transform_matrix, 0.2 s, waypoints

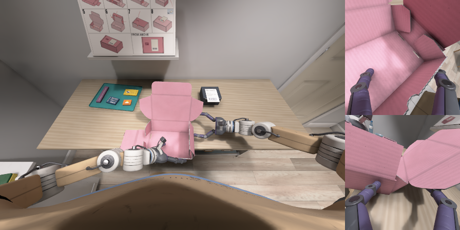R 394 -134 917, 22 93 -28, 94 -13 32, 99, tips 0 -57 146, 0 58 147. L 257 -3 878, 32 -59 -74, -65 -71 28, 126, tips 0 73 146, 0 -74 147. Base. Head 0 56. Camera 85 -2 1472, 56 0 -83, 0 -100 0
right matrix: -0.266 0.938 0.223 0.394 0.334 -0.127 0.934 -0.134 0.904 0.323 -0.280 0.917; gripper: 0.099; thumb: 0.000 -0.057 0.146; index: 0.000 0.058 0.147
left matrix: 0.687 -0.651 0.322 0.257 -0.392 -0.706 -0.589 -0.003 0.611 0.279 -0.741 0.878; gripper: 0.126; thumb: 0.000 0.073 0.146; index: 0.000 -0.074 0.147
base: 0.000 0.000 0.000
head: 0.002 0.978

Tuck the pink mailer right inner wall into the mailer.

right matrix: -0.276 0.949 0.152 0.358 0.337 -0.052 0.940 -0.124 0.900 0.311 -0.306 0.925; gripper: 0.100; thumb: 0.000 -0.059 0.146; index: 0.000 0.057 0.147
left matrix: 0.747 -0.570 0.342 0.259 -0.313 -0.756 -0.575 -0.005 0.586 0.322 -0.743 0.868; thumb: 0.000 0.072 0.147; index: 0.000 -0.073 0.146
base: 0.000 0.001 -0.001
